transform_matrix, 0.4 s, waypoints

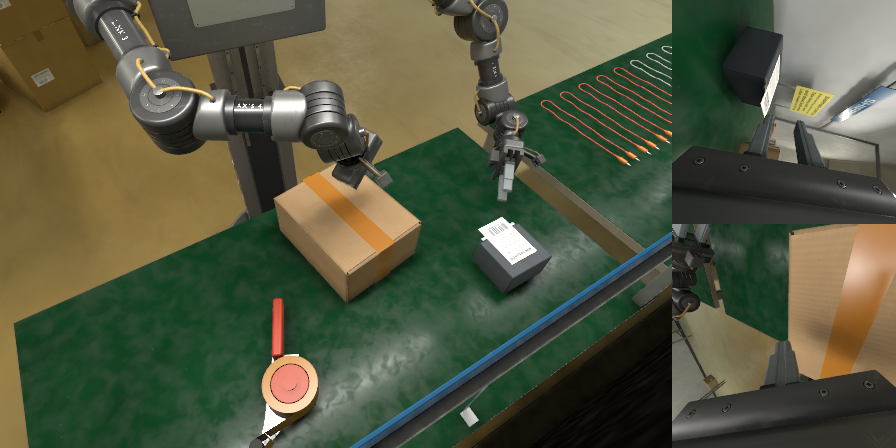R 433 162 219, -31 45 -84, 46 -70 -55, 0. L 528 481 120, 80 -58 -13, 10 -8 99, 30. Base. Camera 1019 -124 875, -57 20 -79, 35 94 -2
right matrix: 0.830 0.461 -0.313 0.433 0.557 -0.698 0.449 0.162 -0.012 -0.548 -0.837 0.219; gripper: 0.000
left matrix: 0.587 0.103 0.803 0.528 0.810 -0.078 -0.582 0.481 0.003 0.992 -0.129 0.120; gripper: 0.030
base: 0.000 0.000 0.000

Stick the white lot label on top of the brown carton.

right matrix: 0.830 0.463 -0.312 0.434 0.558 -0.697 0.449 0.162 -0.010 -0.547 -0.837 0.218
left matrix: 0.582 0.102 0.807 0.555 0.813 -0.076 -0.577 0.458 0.003 0.992 -0.127 0.080
